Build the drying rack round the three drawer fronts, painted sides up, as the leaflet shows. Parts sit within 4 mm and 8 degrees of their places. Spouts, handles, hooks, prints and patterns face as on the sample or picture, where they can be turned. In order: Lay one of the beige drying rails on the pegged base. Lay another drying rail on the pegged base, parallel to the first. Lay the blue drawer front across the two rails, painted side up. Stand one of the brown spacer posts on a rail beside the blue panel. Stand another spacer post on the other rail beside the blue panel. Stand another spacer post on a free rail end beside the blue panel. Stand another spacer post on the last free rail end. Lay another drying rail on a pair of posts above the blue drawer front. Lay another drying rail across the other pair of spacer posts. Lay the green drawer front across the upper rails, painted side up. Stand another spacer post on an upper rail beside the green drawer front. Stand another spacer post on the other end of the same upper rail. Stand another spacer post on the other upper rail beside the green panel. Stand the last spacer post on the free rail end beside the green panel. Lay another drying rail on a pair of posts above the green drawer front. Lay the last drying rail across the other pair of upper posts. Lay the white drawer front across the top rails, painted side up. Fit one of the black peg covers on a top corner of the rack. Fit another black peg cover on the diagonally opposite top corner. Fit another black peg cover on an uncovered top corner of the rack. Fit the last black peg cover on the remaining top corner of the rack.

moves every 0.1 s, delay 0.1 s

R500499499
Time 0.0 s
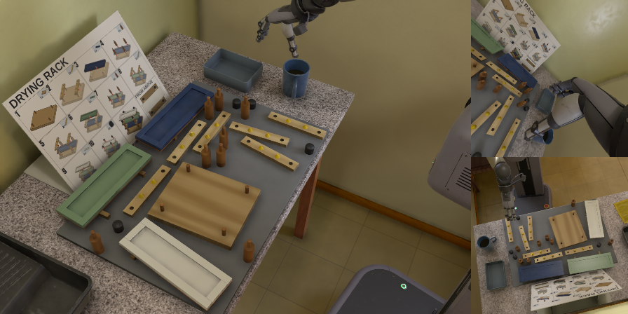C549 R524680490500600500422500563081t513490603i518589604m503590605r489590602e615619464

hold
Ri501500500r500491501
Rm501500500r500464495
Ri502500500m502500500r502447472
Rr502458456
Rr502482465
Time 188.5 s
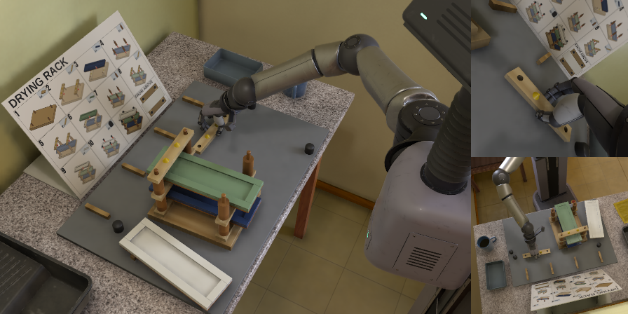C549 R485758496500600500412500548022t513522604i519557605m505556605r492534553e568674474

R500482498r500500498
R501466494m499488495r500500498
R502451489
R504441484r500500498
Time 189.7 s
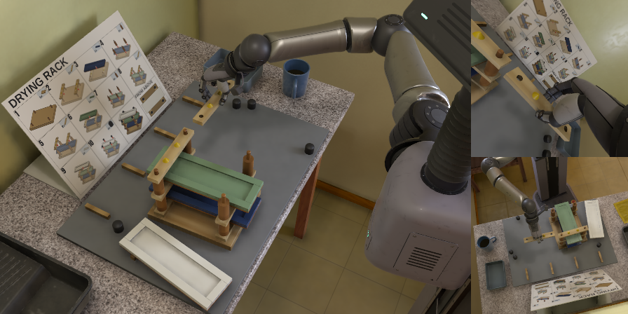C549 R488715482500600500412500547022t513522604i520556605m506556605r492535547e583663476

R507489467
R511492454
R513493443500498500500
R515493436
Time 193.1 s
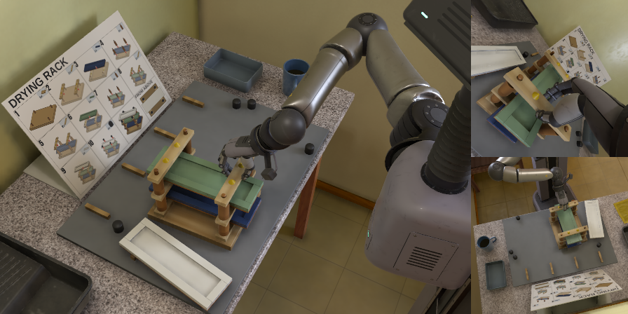C549 R501719425499600501408499540022t513522604i520556605m506556605r492535547e569661474

R500505499
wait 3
Rt500512497i499494498m500494498
Rt501500500i500499500m500499500
R500500499t500499500i500502500m500501500
Rt500498500i500503500m500503500
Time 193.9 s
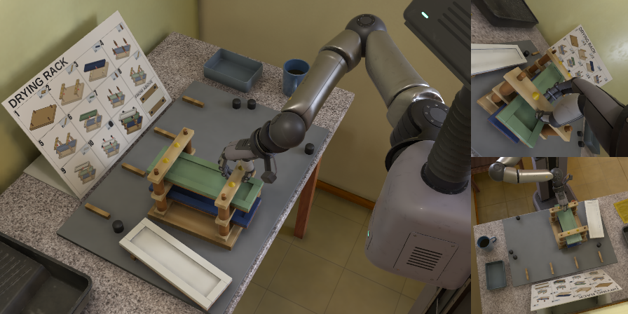C549 R501720425499600501408499540024t513520604i520557605m506557606r492535547e569662474

Rt500497500i500504500m500504500
Rt500492500i500507500m500508500r500499502
Rt500485500i500515500m500515500r500499504
Rt500486500i500514500m500514500r500498505
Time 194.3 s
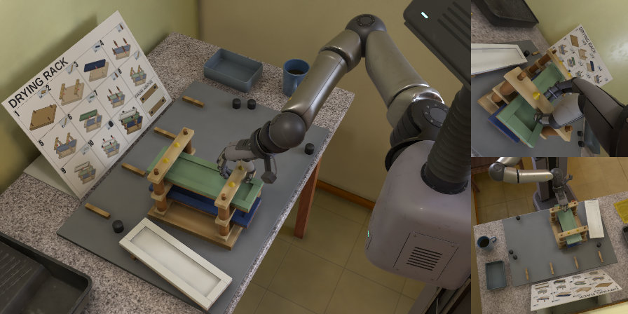C549 R501720425499600501408499540036t513515605i520564605m506564606r492534548e569662474

Rr500499505
Rr500500504
hold
Rm499501500
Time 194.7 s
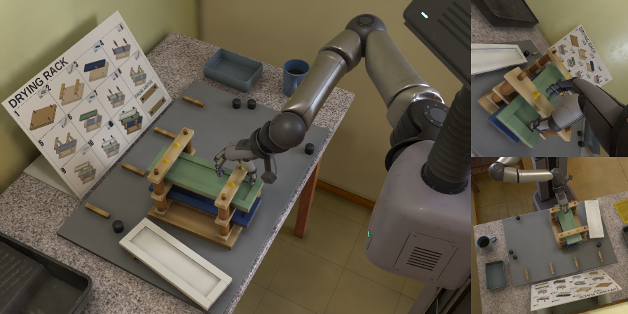C549 R501720425499600501408499540060t513503605i520575605m506575606r492533554e569662474

Rr500500501
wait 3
R500495499
R500487499
R498478497500497500500
R495471493500493499500
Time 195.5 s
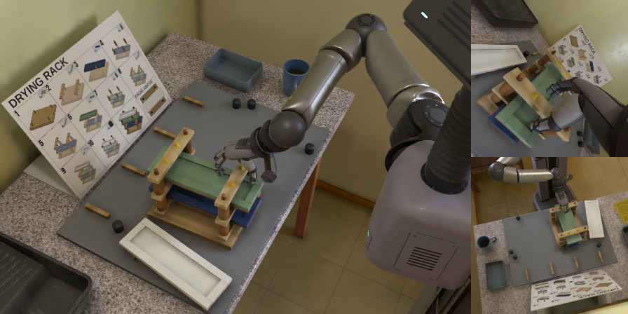C549 R501719425499600501408499540061t513503604i520576605m505576606r492534555e569662474

R491472488500488499500
R486479483500482499500
R483487480500478499500
R481492478500476499500e487498496
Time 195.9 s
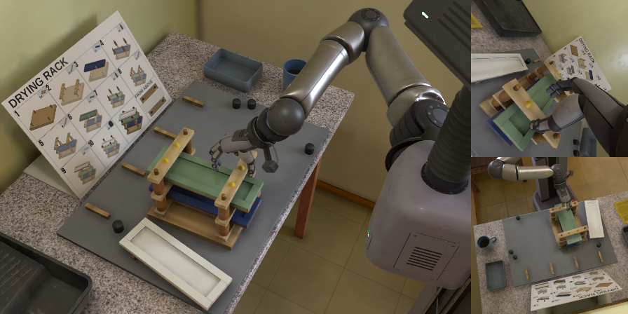C549 R498711423500600500405500530061t513503604i520576605m505576606r492534555e568658474

R480494478500475498500
R480495477500475498500
R480495477500475498500
R481497477500475499500
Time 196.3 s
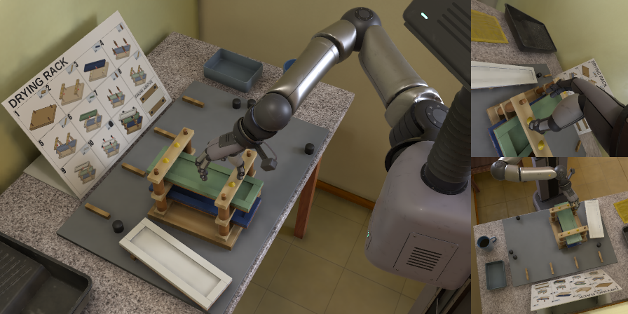C549 R492709416502600501400502503061t513503604i520576605m505576606r492534555e564657472

R481499477500475499500
R481500477500475499500
R480503477500475499500
R480507477500475499500e476506489
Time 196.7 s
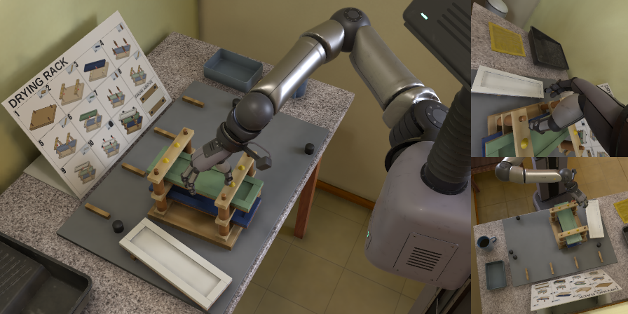C549 R486708409504600502403504475061t513503604i520576605m505576606r492534555e557655470

R481512477500475499500
R481517478501476499500
R482527479501477499500
R484540480501478499500
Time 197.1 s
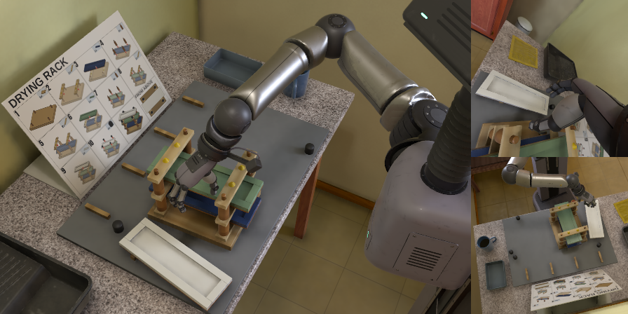C549 R479712402505600503414506450061t513503604i520576605m505576606r492534555e549657466

R485552481501480499500e474526483
R485560482501480499500
R487564484501482499500
R489565486501485500500e479537479
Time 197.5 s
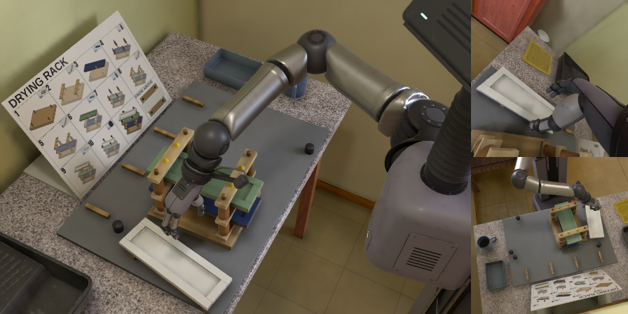C549 R474726396505600505428507431061t513503604i520576605m505576606r492534555e540664460

R493557490500490500500e487534484
R496545494500494501500
R499528497
R500515498
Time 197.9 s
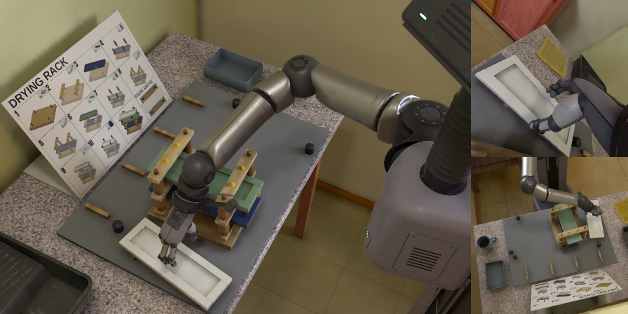C549 R471745393505600506439508422061t513503604i520576605m505576606r492534555e535675454

hold
hold
hold
R501499500
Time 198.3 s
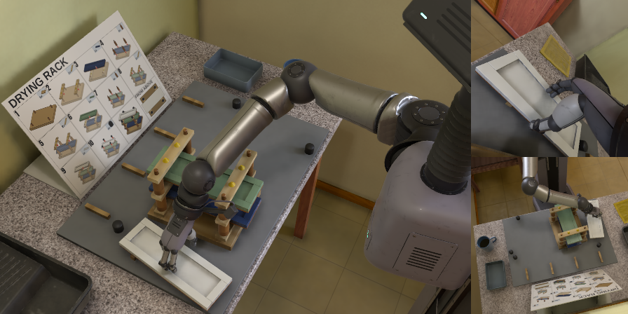C549 R471749392505600506439508421061t513503604i520576605m505576606r492534555e534677454

Ri497502500m498507500
Ri498508499m499510500
Ri499510498m499510499
Ri501510498m500510499
Ri501510497m500510498
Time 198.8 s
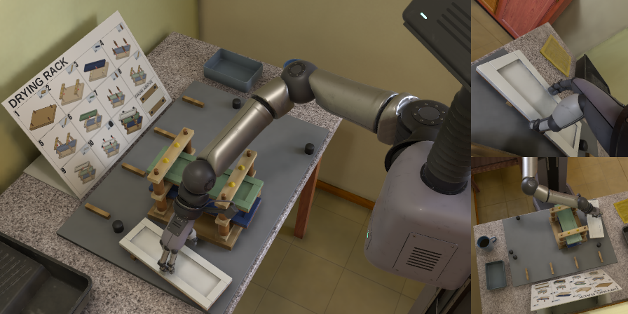C549 R471749392505600506439508421070t513503604i518584604m504586605r492534555e534677454

Ri501510497m500510498
Ri501510496m500510497
Ri501510496m500510497
Ri501509495m500508497
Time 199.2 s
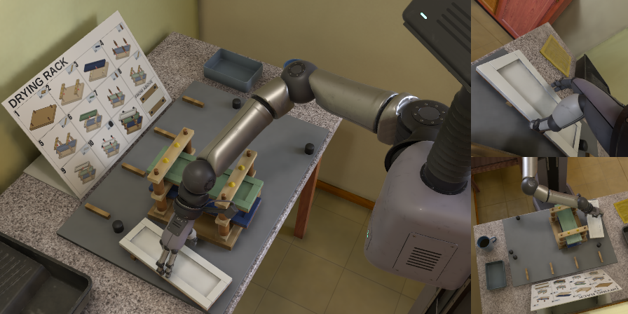C549 R471749392505600506439508421081t513503605i520597600m504599603r492534555e534677454

Ri500509495m500506498
Ri500508494m500505498
Ri500506496m500504499
Rm500503499
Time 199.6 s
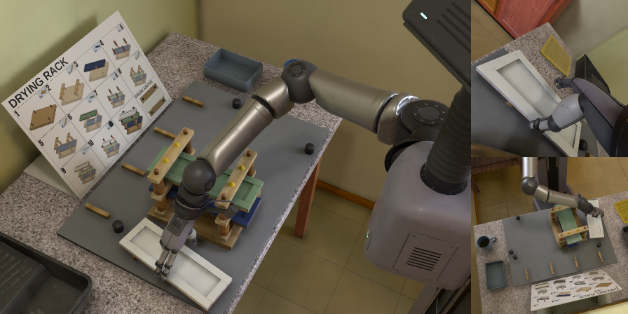C549 R471749392505600506439508421081t513503605i520608593m504608600r492534555e534677454

Rm500503499
Rm500503499
R500503499
R500508499m500502499
R501514499
R501516499
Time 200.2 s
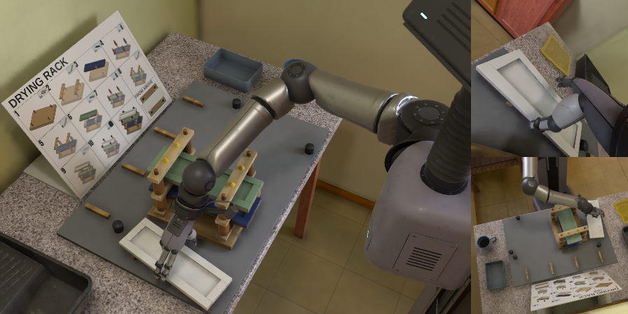C549 R471750392505600506439508421081t513503605i520610592m504612598r492534555e534677453

R501514499
R501509499
hold
R500501499
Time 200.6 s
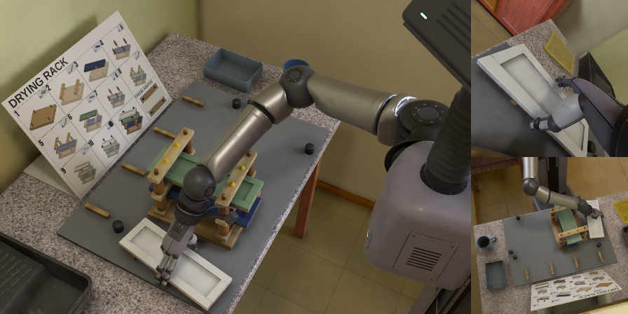C549 R471755392505600506439508421081t513503605i520610592m504613598r492534555e534679452

hold
hold
Ri499495504m500493504
Ri499497502m500492504
Ri499493505m499492504
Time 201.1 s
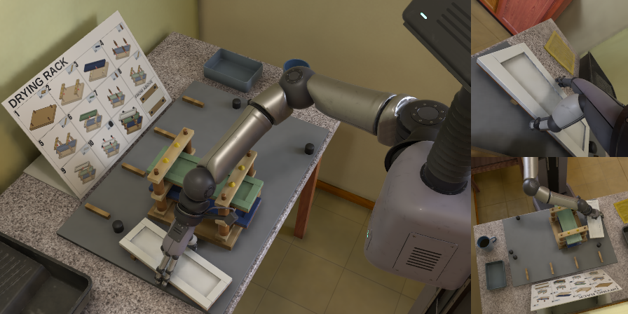C549 R471755392505600506439508421081t513503605i520609593m504612599r492534555e534679452

Ri500493505m499491504
Ri502492505m499491503
Ri503492505m499491503
Ri503492504m499491502
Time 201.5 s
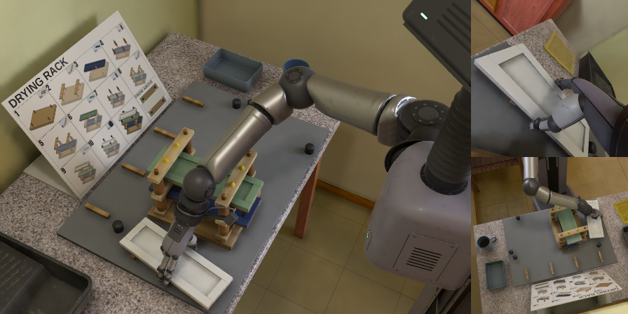C549 R471755392504600506439507421081t513502604i520603597m503600604r492534555e534679452

Ri502492504m499491502
R501501500501500499500m499491502
Rt500505500m499491502
Ri500496502m499491502
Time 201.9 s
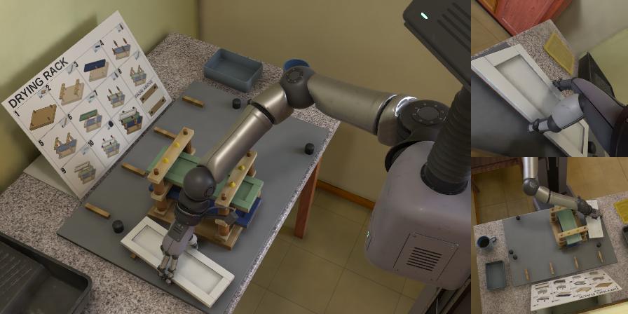C549 R471755392504600506439507421081t513498604i522599600m502595605r492534555e534679452

hold
hold
R501493500
R501483500e502493504
R500466499e502484506
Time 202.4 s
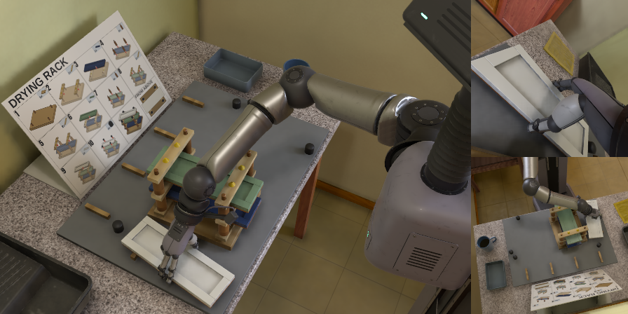C549 R471754392505600506439508421081t513498604i522598600m502594606r492534555e534679452

R500450499e504477509
R500439498t499506500e503472508
R501436499i501496502
R500436499
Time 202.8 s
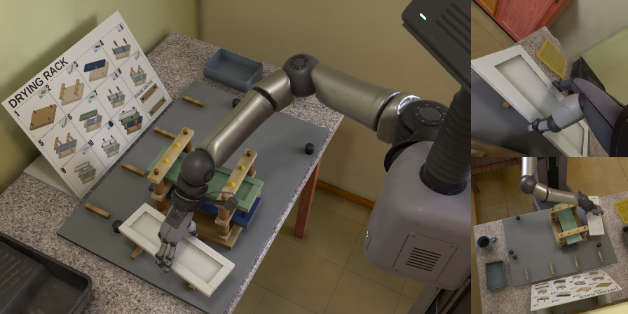C549 R471739392505600507439508421081t514498604i521598600m502594606r492534555e535673455

R501437500
R502438501t498506500e507475506
R504441506500499500500
R507451515500497500500
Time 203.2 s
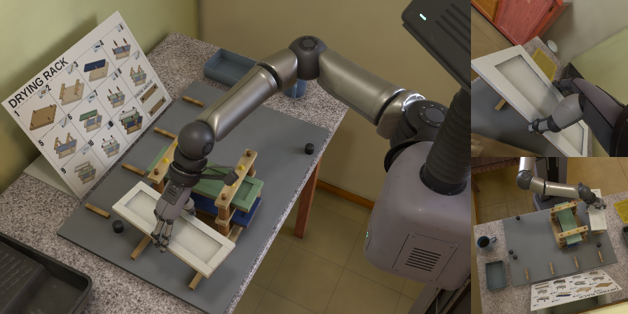C549 R471720393505600507439508421081t513498604i522598600m502594606r492534555e537664457

R510462526500496501500
R514476538499494501500
R518485547499493501500
R520492553499492500500e535508524
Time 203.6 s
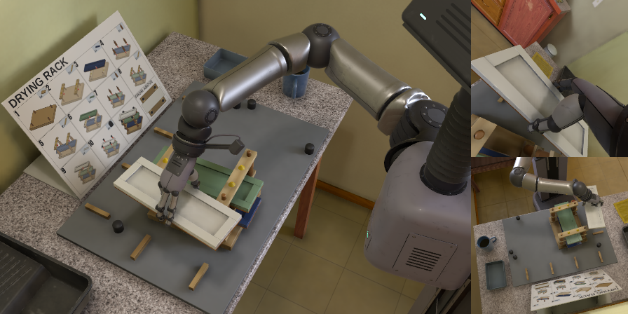C549 R474708402504600506443507418081t513498604i522598600m502594606r492534555e542659462

R521495556500491500500
R521498556500491500500
R521499556500492501500
R519501550499493501500
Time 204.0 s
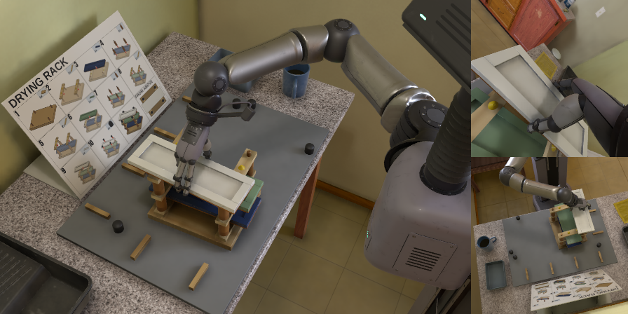C549 R481707420503600506451507413081t513498604i522598600m502594606r492534555e554661469

R516504543499494500500
R511511528500495500500
R506515515
R503513505
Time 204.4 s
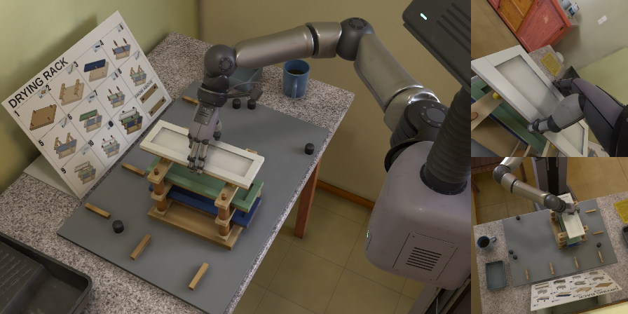C549 R486710433502600505457505410081t513498604i522598600m502594606r492534555e563663473

hold
hold
hold
hold
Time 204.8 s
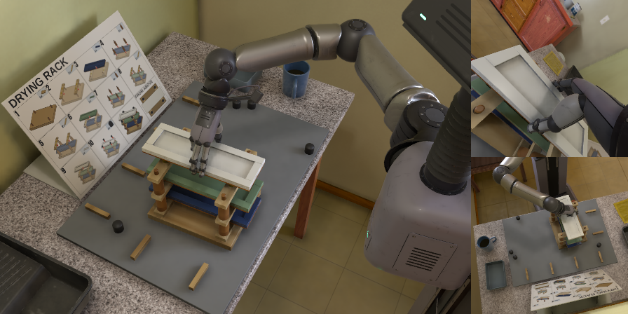C549 R486712434502600505458506410081t513498604i522598600m502594606r492534555e563664473

hold
hold
hold
R501497498
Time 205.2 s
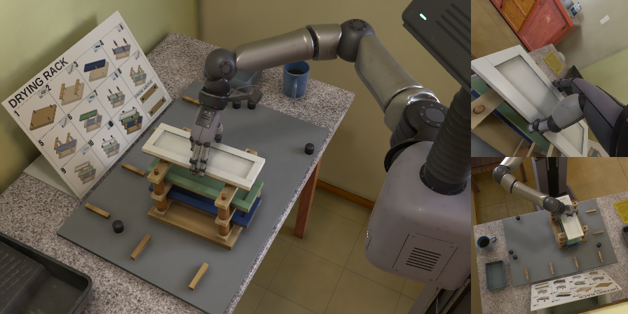C549 R486713434503600505458506410081t513498604i522598600m502594606r492534555e563664473

hold
hold
hold
R500499499499501500500
R500500499
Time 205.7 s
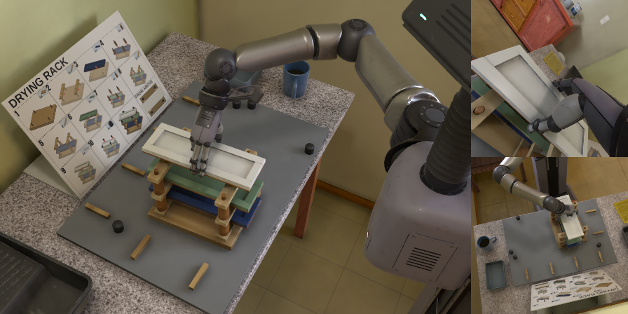C549 R486712434503600505458506410081t513498604i522598600m502594606r492534555e563664473

R500504499
R501507499
R501508499500500501500
R501506499
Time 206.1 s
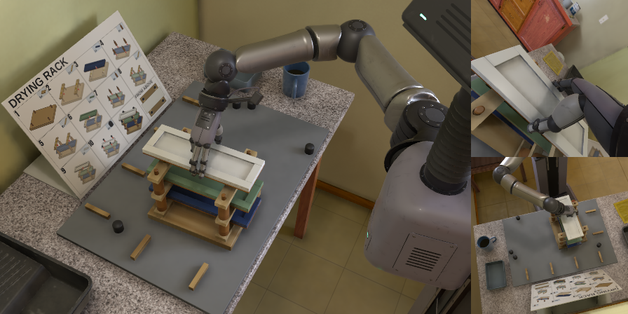C549 R486714434503600504457505410081t513498604i522598600m502594606r492534555e563665473

hold
hold
R500499499
hold
hold
